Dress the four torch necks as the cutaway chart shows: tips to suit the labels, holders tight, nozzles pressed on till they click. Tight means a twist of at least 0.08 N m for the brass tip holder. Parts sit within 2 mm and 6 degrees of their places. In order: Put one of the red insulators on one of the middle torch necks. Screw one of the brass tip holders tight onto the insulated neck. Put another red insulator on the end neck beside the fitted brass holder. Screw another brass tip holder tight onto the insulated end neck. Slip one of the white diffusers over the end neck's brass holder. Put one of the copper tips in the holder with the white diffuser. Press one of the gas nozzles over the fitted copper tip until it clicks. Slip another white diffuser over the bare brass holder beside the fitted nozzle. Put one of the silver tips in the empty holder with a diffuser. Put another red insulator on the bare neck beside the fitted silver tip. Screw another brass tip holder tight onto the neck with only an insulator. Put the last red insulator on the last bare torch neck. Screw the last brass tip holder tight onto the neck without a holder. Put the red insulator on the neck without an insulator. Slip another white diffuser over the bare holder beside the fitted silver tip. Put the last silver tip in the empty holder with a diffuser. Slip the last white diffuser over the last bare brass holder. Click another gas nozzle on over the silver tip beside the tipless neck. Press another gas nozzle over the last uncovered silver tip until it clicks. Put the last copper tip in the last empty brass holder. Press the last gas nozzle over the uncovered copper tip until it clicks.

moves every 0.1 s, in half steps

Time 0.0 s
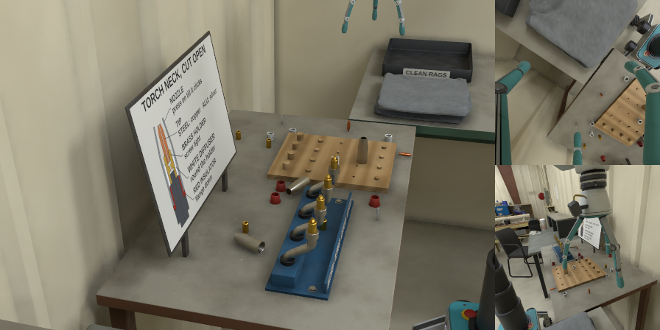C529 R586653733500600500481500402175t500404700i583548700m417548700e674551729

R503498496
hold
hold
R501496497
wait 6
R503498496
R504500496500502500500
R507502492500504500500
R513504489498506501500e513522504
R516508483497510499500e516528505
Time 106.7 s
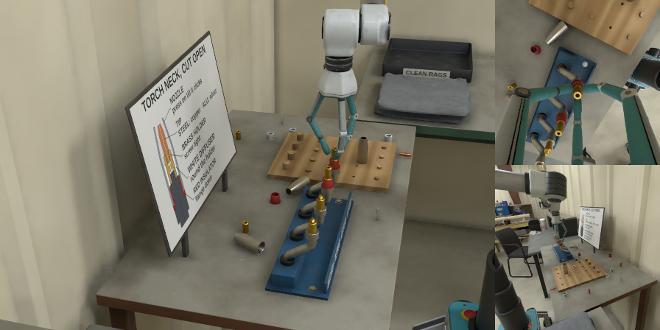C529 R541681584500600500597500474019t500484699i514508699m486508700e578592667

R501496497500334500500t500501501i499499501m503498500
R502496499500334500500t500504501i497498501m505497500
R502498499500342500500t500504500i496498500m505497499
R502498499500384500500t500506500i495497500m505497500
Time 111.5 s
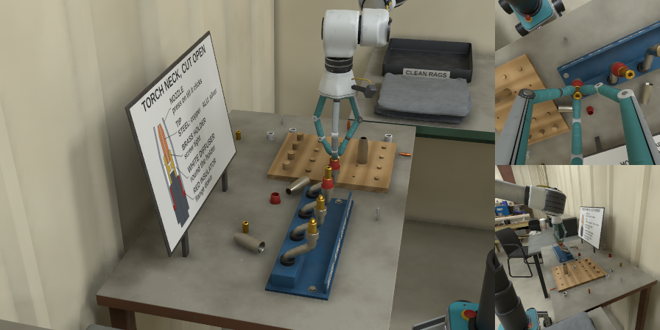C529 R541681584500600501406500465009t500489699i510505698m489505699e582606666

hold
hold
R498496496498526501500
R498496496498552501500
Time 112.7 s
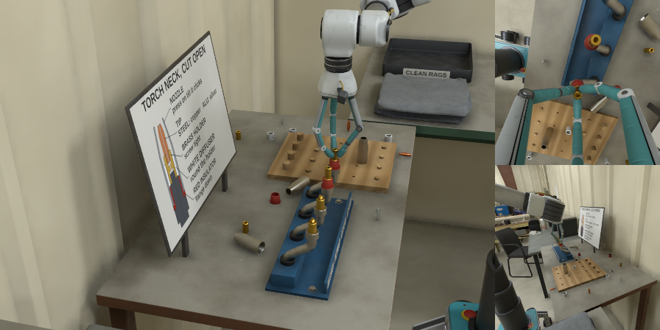C529 R541681584501600500415501553009t500489699i511503698m490506699e584613665

R497496499501562502500
Ri481497493m517487492
Rm516485492
hold
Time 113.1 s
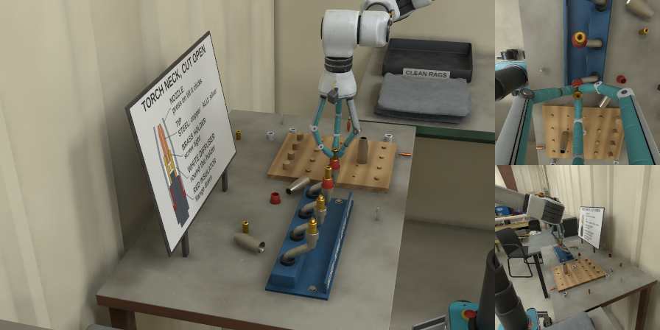C529 R541681584500600500428500569009t500489699i511503698m491507699e585615664

Ri480499494m515484492
hold
R498496501500506500500
R500496500500518500500i481497493m515483492
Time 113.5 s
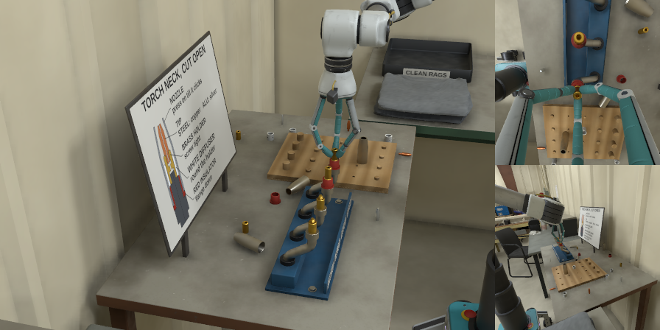C529 R541681584500600500429500570009t500489699i510505699m490506699e585615664

R500498500500532500500
R500498500501542502500
R500496500501544502500
R500496500501534502500
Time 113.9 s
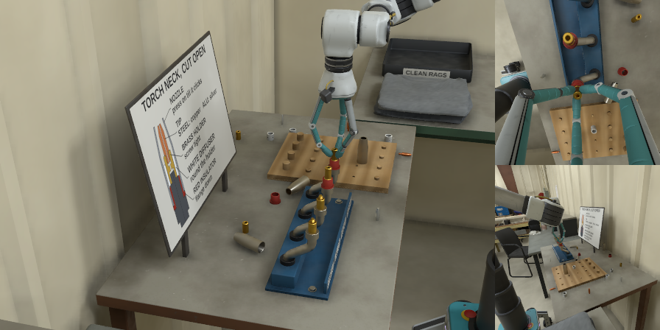C529 R541681584500600500444500583009t500489699i510505699m489504699e586617664

hold
hold
hold
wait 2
Rt500507498i490499497m509493497
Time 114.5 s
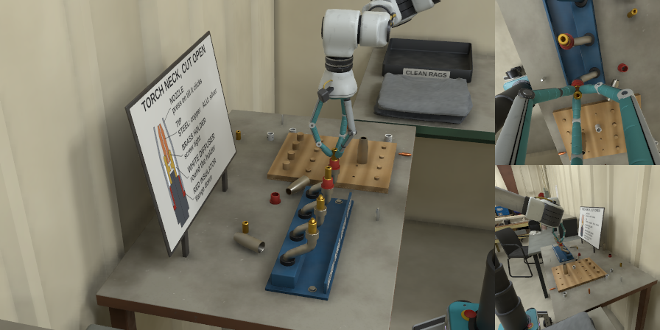C529 R541681584500600500448500586010t500489699i511504699m489505700e586618664

Rt500499500i500500501m500500501
Ri501501500m499500500
Rt500499500i501501500m499500500
R500498500t500499499i501502499m498501499
R500498500500502500500t500499499i502502499m498501499
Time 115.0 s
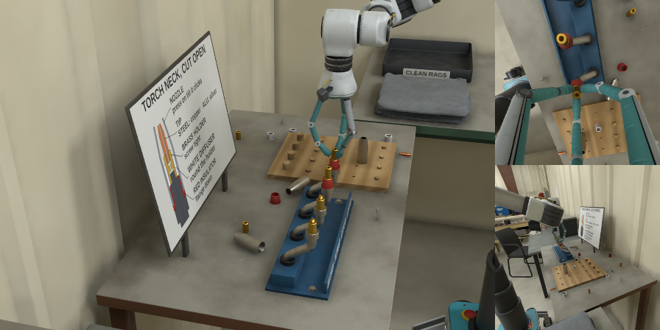C529 R541681584500600500449500586014t500486699i512505699m488505700e586618664

Rt500494500i504503500m495503500
Rt500494500i504503501m496503500
R503498496m497503500
Rt500499500m499502500
R503496496i501501500
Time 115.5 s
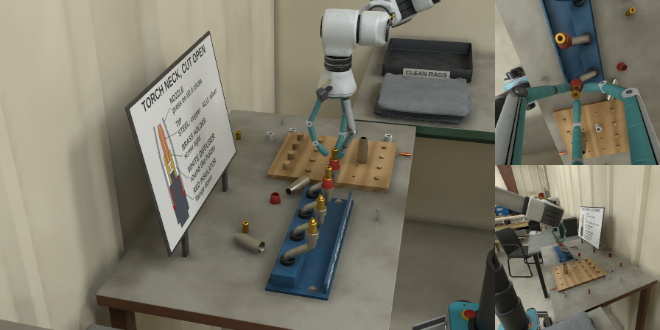C529 R541681584500600500450500586026t500479699i516509699m483510699e586618664

R503494496
R501482497
R502462499
R507458510500494500500t500498500i503502500m497502500
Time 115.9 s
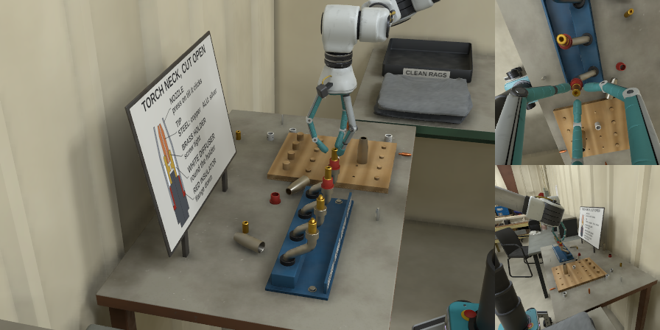C529 R541679584500600500449500586027t500480699i517510699m483510699e586617664

R516468528500482500500
R533492553502468499500e517486561
R547510577502452499500
R560522597502440499500
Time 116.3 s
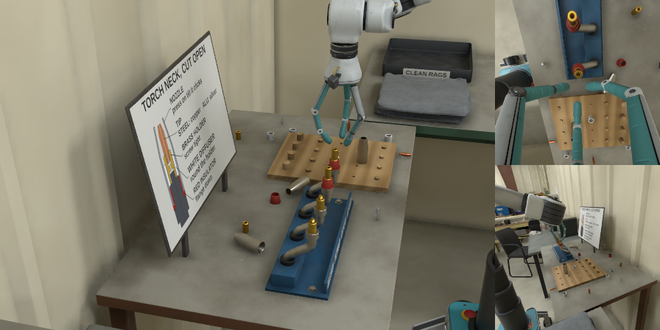C529 R546676593499600500435499576033t500478699i520511699m480512699e588615672

R570530608500430500500
R575534614499426498500
R577538618501424497500
R578538620501422497500e588480617
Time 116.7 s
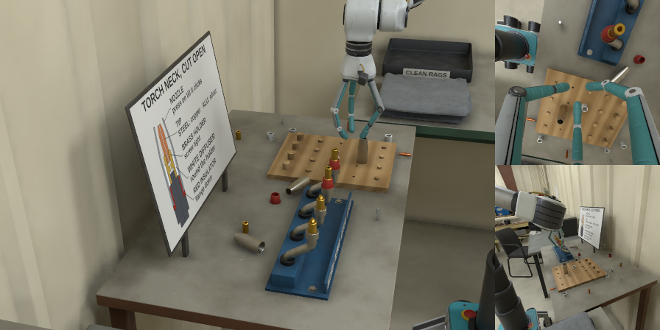C529 R557682612500600500410500544033t500478699i520511699m480512699e599615690

R578538620502422499500e595474614
R576538621500422500500e602470610
R576540621500422500500e609470602
R572544621500422500500e612468594
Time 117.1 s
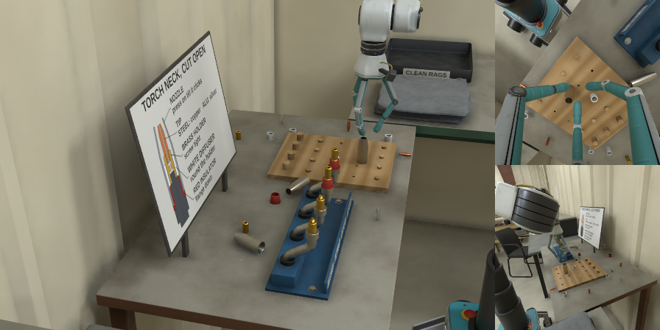C529 R568688631499600500400499504033t500478699i520511699m480512699e614611707

R568546622502422499500e615464586
R566548623502422499500
R563548625502422499500
R560550624502422499500
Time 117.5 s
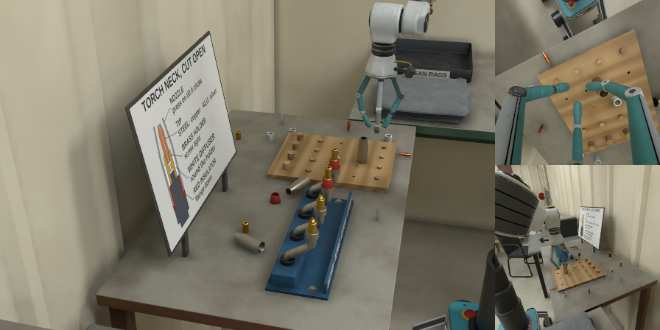C529 R578696651500600500407500462033t500478699i520511699m480512699e632605720

R560550624500422500500
R558552621500424500500
R556550613500428500500
R550546596502440499500
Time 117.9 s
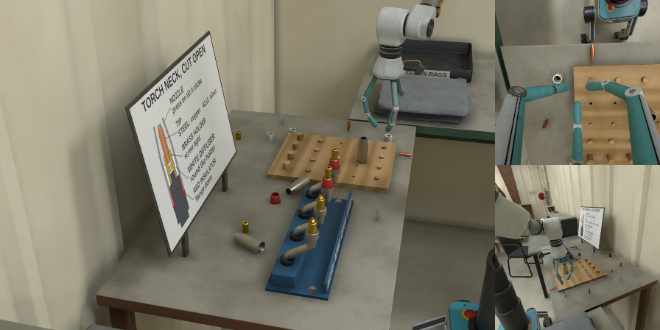C529 R587705670500600500430500429033t500478699i520511699m480512699e648599727

R543540572502456499500
R532530546500472500500
R519518524
hold
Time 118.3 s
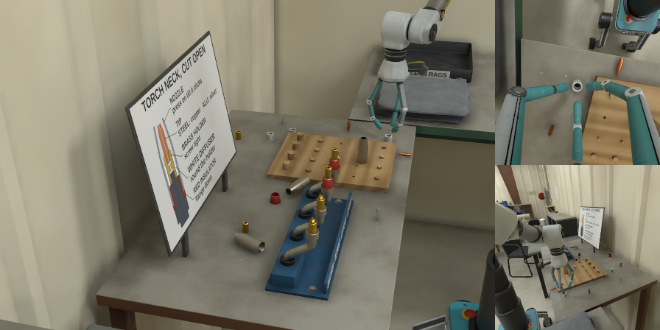C529 R592710678500600500442500419033t500478699i520511699m480512699e656597729

hold
hold
hold
R503518496
R503536496t500501500i498499500m502499500
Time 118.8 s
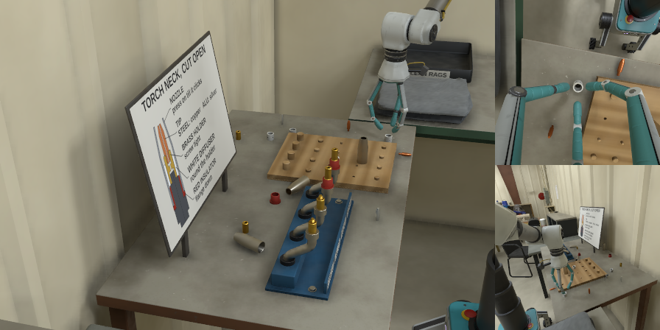C529 R592710678500600500442500418033t500478699i520511699m480512699e656597729

R503548496t500503500i496498499m505497499
R501546497t500501500i499499500m501499500
R501530497t500502499i496498499m503498499e492508497
Rt500499501i501500501m499501501
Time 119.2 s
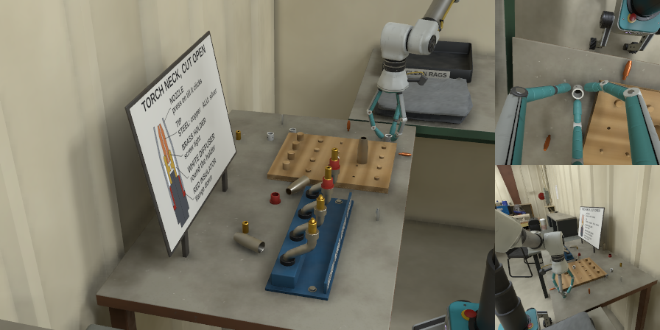C529 R592718678500600500442500418027t500480699i517510699m483510699e654600728

R501504497t500499501
Rt500501501i499500501m501500501
Rt500506500i495498500m504497500
Rm505497500
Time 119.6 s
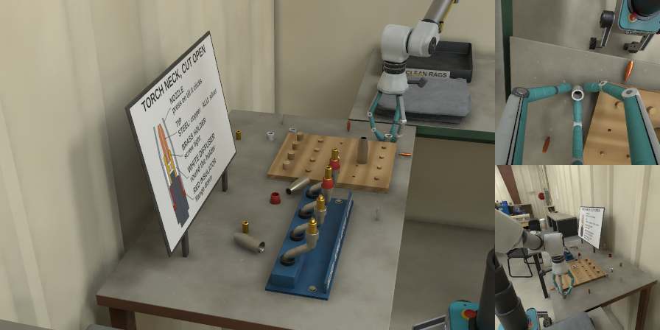C529 R592719678500600500442500418023t500482700i515509700m484509700e654600728

Rt500506500i495497500m505497500
Rt500506500i496497500m505497500
Rt500503499i497498499m504498499
Rt500506497i491495496m509495496
